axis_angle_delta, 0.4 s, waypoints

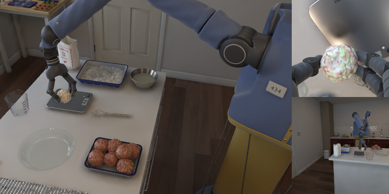R 371 -975 994, 4 30 -95, -99 15 0, 55, tips 0 -41 177, 15 36 178, -15 35 178. Base. Camera 1088 -60 1890, -67 -40 -62, -55 83 6

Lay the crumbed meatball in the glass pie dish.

position: 14.4 4.7 0.2; rotation: -0.48 -0.01 0.88 19.5; gripper: 4.0; thumb: 0.0 0.4 0.0; index: 0.0 -0.3 0.0; middle: 0.0 -0.3 0.0
